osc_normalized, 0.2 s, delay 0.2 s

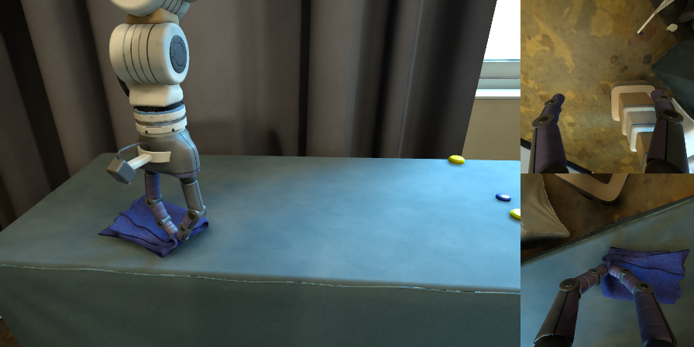R 285 -428 30, 0 0 -100, 92 39 0, 0, tips 0 -7 147, 0 9 148. L 559 279 223, 0 0 -100, 0 -100 0, 126, tips 0 75 146, 0 -74 147. Camera -123 -257 320, 71 -56 -44, -63 -78 -3

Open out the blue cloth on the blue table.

[0.009, -0.001, 0.063, 0.000, 0.000, 0.000, 1.00, 0.000, 0.000, 0.000, 0.000, 0.000, 0.000, 0.000, 0.000, 0.000, 0.000, 0.000, 0.000, -1.00, 0.000, 0.000, 0.000, 0.000, 0.000, 0.000]
